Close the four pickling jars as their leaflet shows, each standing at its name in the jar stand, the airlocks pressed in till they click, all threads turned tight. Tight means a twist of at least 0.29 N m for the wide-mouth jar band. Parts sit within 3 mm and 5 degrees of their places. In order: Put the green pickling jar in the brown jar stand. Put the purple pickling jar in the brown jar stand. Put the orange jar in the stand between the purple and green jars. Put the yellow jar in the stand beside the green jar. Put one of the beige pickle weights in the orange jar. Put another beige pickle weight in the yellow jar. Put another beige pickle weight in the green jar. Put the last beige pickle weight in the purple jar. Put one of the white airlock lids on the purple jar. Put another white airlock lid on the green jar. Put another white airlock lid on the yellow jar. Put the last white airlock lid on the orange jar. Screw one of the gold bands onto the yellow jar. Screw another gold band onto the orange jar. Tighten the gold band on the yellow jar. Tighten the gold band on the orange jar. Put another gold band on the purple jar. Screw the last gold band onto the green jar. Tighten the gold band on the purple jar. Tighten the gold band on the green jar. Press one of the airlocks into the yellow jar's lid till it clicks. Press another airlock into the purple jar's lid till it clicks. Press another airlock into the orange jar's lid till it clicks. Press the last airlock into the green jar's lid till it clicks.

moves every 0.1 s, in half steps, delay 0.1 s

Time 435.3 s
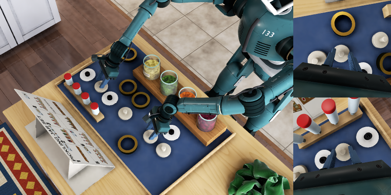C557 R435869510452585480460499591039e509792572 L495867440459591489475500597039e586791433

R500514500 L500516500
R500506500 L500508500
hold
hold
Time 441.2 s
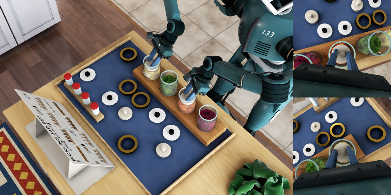C557 R495846522451585482464499593031e515774603 L534844475458590490478500597031e599761428

hold
R500494500 L500492500
R500482500 L498482499
R498464495 L497466492
R491452484503496499508 L493452485501498498508
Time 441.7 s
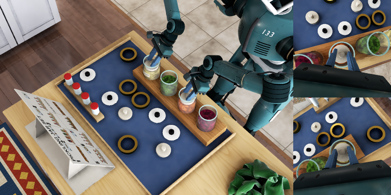C557 R495843522451585482464499593031e516773604 L534841475458590490478500597031e601759428

R477462459503492497500 L481458461501496496500
R463484435503490497500e487478444 L465476433502496494500
R454508418504488495500 L457502415503496493500
R451526415503488497500 L457520411502494494500
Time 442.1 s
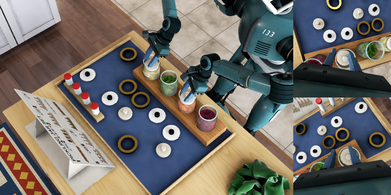C557 R489837512454587481459498591039e514769592 L529834464462592491475499597039e604760424

R451538420501488496500 L458532414502494494500
R453544420501488496500 L456538417502494494500
R455548421501488496500 L456544417501494496500e482540497
R456552424501488496500 L459548421500494496500e480540501
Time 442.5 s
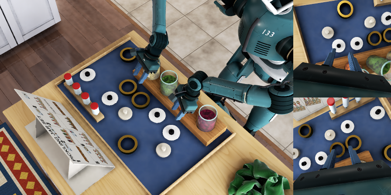C557 R477847492459589479450497586039e510775575 L518843443467594491470499595039e603769421

R457550426501488498500 L462548424500494494500e477544504
R458548429501486498500 L464550431502494494500
R465544440501486498500 L471548442501494496500
R471536453499488497500 L478544457500496496500
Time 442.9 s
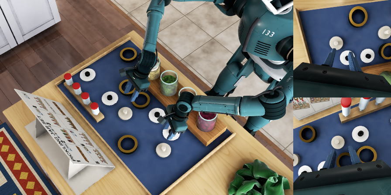C557 R469857478464590477442498581039e511784559 L511853428472595491466499594039e597779423

R480526467499488497500 L486534474500496496500
R489522479501488498500 L494526487500494496500
R493514489501492498500 L500516496501494496500
R498508495500496500500 L500508500
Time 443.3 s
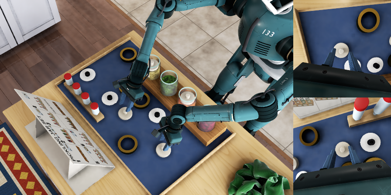C557 R466862472467591474436499576039e512790552 L509859424475596490463500593039e594785425

R500502500500498500500
R500500500
hold
hold
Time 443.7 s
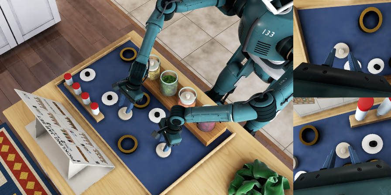C557 R465862472468591474435499576039e512790552 L509860424476597491463500593039e594785425

R500514500 L498512499
R500526500 L498526499
R499534502 L500536500
R500532500 L500534500
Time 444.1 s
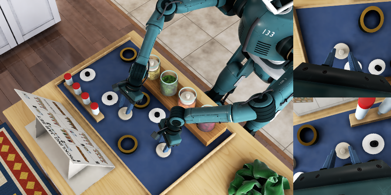C557 R465867472468591474435499576039e513793552 L509864424476597491462500593039e593788426

R500526500 L500526500
R500516500 L500516500
R500508500
R500502500
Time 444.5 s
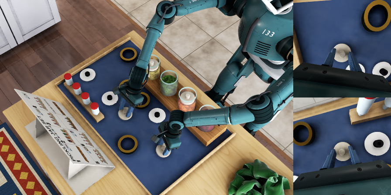C557 R465871472468591474435499576039e513795551 L509868424476597491462500593039e593790426

hold
R500500500500500500469 L500500500500500500469
hold
hold
hold
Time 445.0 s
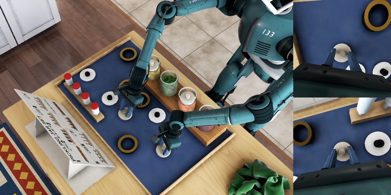C557 R465871472468591474435499576025e513795551 L509868424476597491462500593039e593790426

hold
hold
hold
hold
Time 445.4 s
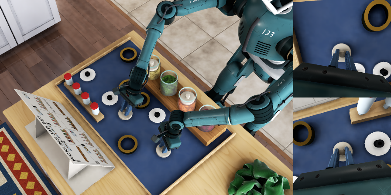C557 R465871472468591474435499576018e513795551 L509868424476597491462500593018e593790426

R500498500 L500498500
R500488500 L500488500
R503474503500498500500 L502474501500502500500
R515458510 L509456505
R532448518500496500500 L519440512500502500500
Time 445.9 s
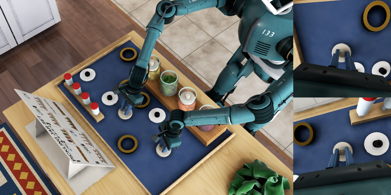C557 R466867473468591474434499575018e512792553 L509865424476597491463500593018e594787425

R546438526e489442545 L535430522500502500500
R558434533500496500500 L549426529500504500500
R568430536 L558426535
R569430539501496498500 L562426539501502498500e549436482
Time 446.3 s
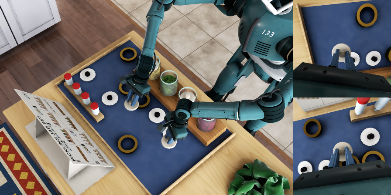C557 R479852479469591472432499573018e510779565 L519848431475596491465500594018e603774419

R571430539501496498500 L568430541501502498500
R572432540501496498500 L572434542501504498500
R572432540502496501500 L571436544
R572436540 L573440545501502498500
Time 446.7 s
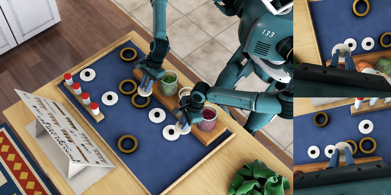C557 R494837488470591471430499571018e512770577 L534833440475596492467500595018e615763416

R572442540501498498500e514460542 L573448545501502498500
R572452540501496498500 L572456542500502500500
R563466537 L565472537501504498500
R553482531501496498500 L552486532e529482498
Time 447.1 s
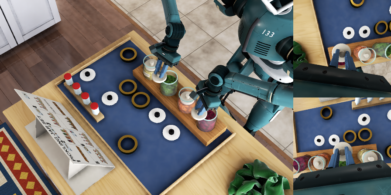C557 R507827495471591471428499570018e514763585 L548824448474596492469500595018e625757414

R537496520501496498500 L536500524501502498500
R523506513500496500500 L522508515500502500500
R513508505 L511510506500502500500
R506506502 L504506501
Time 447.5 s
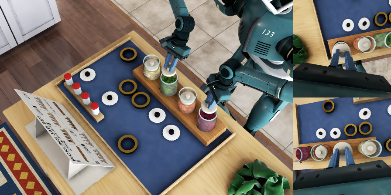C557 R515826499472591470427500568018e515763588 L554824452475596492471500596018e628756414

hold
hold
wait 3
R498500499
hold
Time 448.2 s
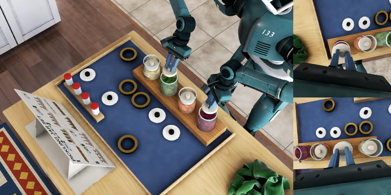C557 R515827499472591470427500568018e515763588 L555825452475596492471500596018e628756414

hold
hold
R500512500 L499512502
R500526500 L497526501
R500538500 L497540501
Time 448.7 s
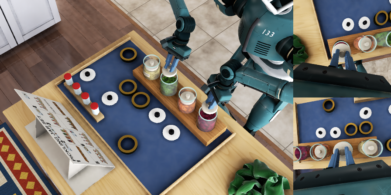C557 R515830499472591470427500568018e514764587 L554828452475597492471500596018e627757414

R500544500 L500544500
R500548500 L502546501
R500546500e495512490 L500546500
R500538500e497508490 L500540500
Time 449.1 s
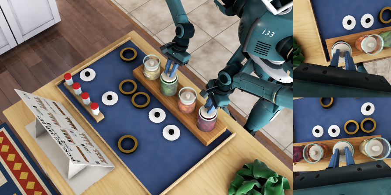C557 R515839499472591470427500568018e513768585 L554837452475597492471500596018e624761413

R502532501e495516490 L500532500
R502526501e495512496 L502524501
R500518500e497508497 L500518500
R500512500 L500512500
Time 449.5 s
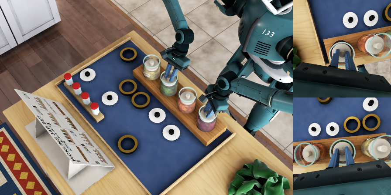C557 R515846499472591470427499568018e512771584 L554844452475596492471500596018e622764412

R500508500 L500508500
hold
hold
R500500500 L500500500
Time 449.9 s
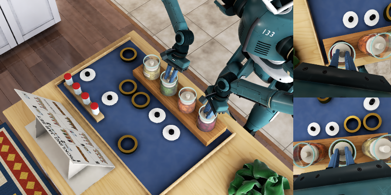C557 R515847499472591470427500568018e512771584 L554844452475596492471500596018e622764412

hold
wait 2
R500500500500500500513 L500500500500500500513
hold
hold
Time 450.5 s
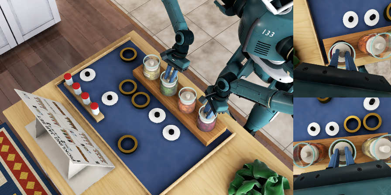C557 R515847499471591470427499568023e512771584 L554844452475596492471500596029e622764412

hold
R500498500 L500498500
R500490500 L500492500
R499478502 L501478498
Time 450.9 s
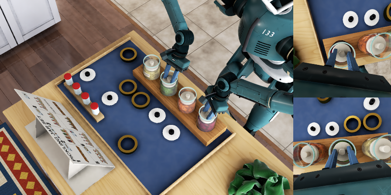C557 R515846499471591470427499568031e512771584 L554844452475596492471500596031e622764412

R497462507 L505462493
R493448512500500500540 L509448488500500500540
R488436519501500498540 L512436479500500500540
R486430525501500498540e517472541 L514430473500500500540
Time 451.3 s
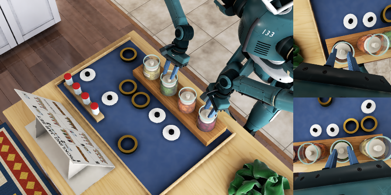C557 R514837501472591470427500568037e514767589 L556835450475596492471500596042e628760411

R485428529502500501540 L515428471500500500540
R486432527502500501539 L516434476500500500535
R485444522500500500500 L513446477
R488460519 L510460478e525488503
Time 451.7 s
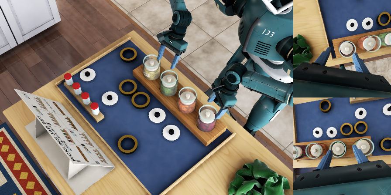C557 R510821507472591470427500568078e517763598 L559819444474596493471500596082e637758411

R490478515 L509476482
R491490512 L507490488
R495498507
hold
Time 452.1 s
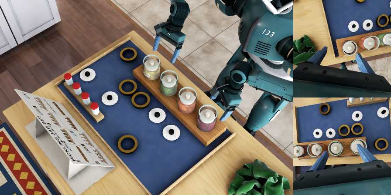C557 R509817509472591470427500568090e518763601 L561815442474596493471499596090e641757410

R500502500
hold
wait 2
B500499500
B500495501
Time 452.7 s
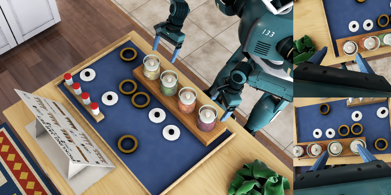C557 R509818510472591470427500568090e518763601 L561816442474596493471500596090e640757411

B501491502
B501487504
B501483504
B501480505
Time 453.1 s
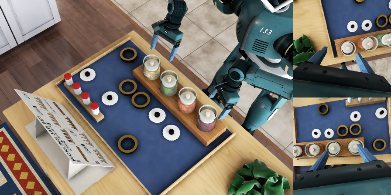C557 R505818513472591470426500567090e514763604 L558816446475596492470500595090e638757415

B502477506
L500500500 B502473507
B503470507
B503468508
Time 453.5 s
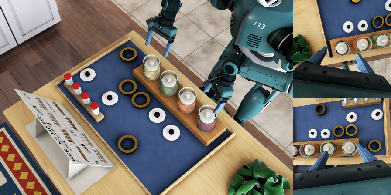C557 R498818520473591469424500566090e506763611 L552816454475596492468500595090e634757424

B503467509
B502465509
B503463509
B503462509
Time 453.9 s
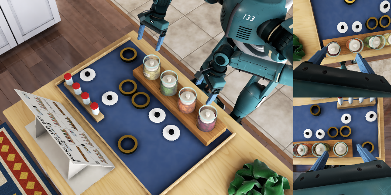C557 R489818529474591468423500563090e495763620 L545816464475596491466500594090e628757436

B503462510
B503462510
B503462510
B503463509
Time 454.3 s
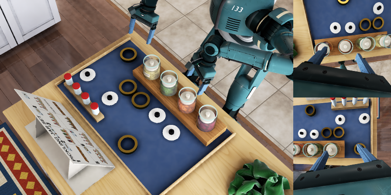C557 R479818538475591468421500561090e482763629 L537816475475596490463500593090e620757450

B503464509
B503465508
B502467508
B502470508
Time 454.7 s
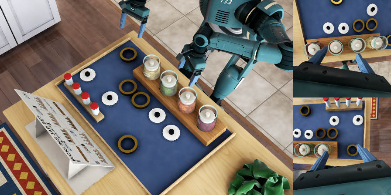C557 R471818545476591467419500559090e470763637 L530816484475596490461500592090e613757462

B502473507
B502476506
B502479505
B501482504
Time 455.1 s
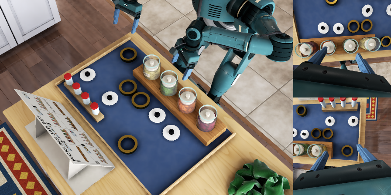C557 R464818551476591466418500558090e462763643 L525816490476596489459500591090e608757470

B501486504
B501490503
B501494502
hold
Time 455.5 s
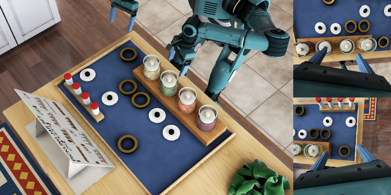C557 R461818553477591466418500557090e458763645 L522816493476596489458500591090e606757474

hold
R501500498500500500460 L501502498500500500460
R491504495501502498460 L496508494501498498460
R481510488503502499460 L490516488503496497460
